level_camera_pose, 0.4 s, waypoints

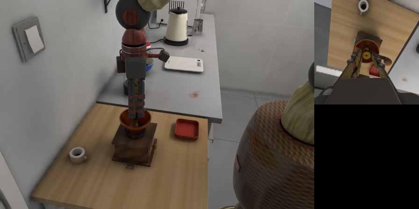R -47 423 575, 1 100 0, -19 0 98, 34. Camera 608, 3 58 81, 100 -4 0
R488606394501600500481500598034

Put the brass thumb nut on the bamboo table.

R488606394501600500481500598016
